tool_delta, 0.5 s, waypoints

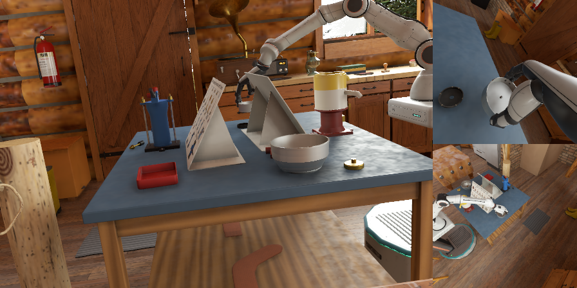R 145 273 1929, -1 100 0, -73 -1 69, 115, tips 22 -1 177, 34 135 178, 9 136 178, -15 61 79, -31 59 72. Base. Camera 1097, -3 23 97, 99 11 0

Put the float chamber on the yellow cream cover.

R479329403500499526485t501521501i499490501m500490500r500500500l501500501 B500500500
